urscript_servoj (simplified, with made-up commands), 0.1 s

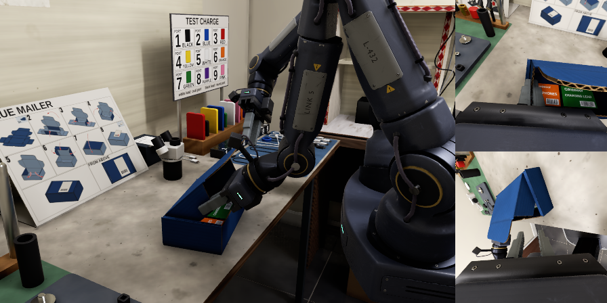R joints -39 35 -59 110 56 70 -26, 424 -118 183, 2 68 -73, -33 -69 -64, 27. L joints -35 40 -24 139 21 -45 -8, 459 136 103, 79 -1 -61, 0 -100 1, 2. Torso joints 470. Base. Camera 233 802 469, 25 -91 -33, -96 -27 1
right: servoj([-0.6835, 0.6058, -1.0324, 1.9195, 0.9764, 1.2284, -0.4601])
right: rq_move(192)
left: servoj([-0.6159, 0.7013, -0.4232, 2.4228, 0.3617, -0.7903, -0.1348])
left: rq_move(250)
set_torso([0.470])
set_base([0.000, 0.000, 0.0000])

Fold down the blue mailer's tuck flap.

right: servoj([-0.4906, 0.6475, -0.9374, 1.9361, 1.1526, 1.4099, -0.4630])
right: rq_move(185)
left: servoj([-0.6119, 0.7048, -0.4200, 2.4242, 0.3554, -0.7999, -0.1291])
left: rq_move(255)
set_base([0.000, 0.000, -0.0002])
